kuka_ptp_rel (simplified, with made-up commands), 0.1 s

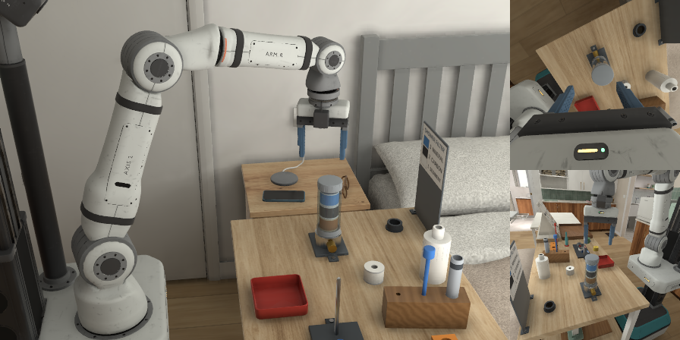R joints -15 15 87 0 77 127, 552 137 1030, 1 0 -100, 93 -37 0, 80. Torso joints 350. Camera 211 -1063 1612, 14 88 -45, 99 -17 -3

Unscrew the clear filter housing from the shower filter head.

PTP_REL {A1 0.22, A2 0.83, A3 0.39, A4 0.00, A5 -1.20, A6 -0.23}
